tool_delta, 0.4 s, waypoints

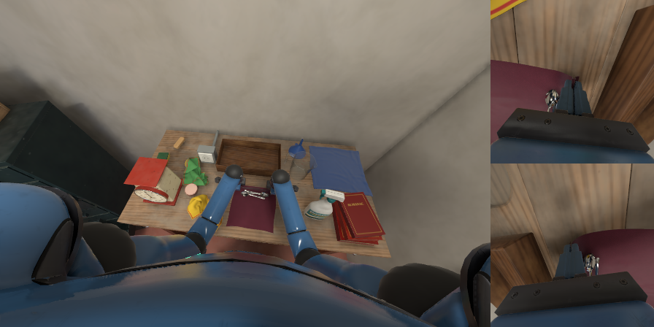R 154 827 382, 3 97 22, -12 22 -97, 2. L -42 827 407, 2 98 22, 12 -22 97, 7. Base. Camera 870, 0 83 56, 100 0 0

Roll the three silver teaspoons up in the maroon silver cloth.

R500512493525500500502 L500487493475499500498 B500500500
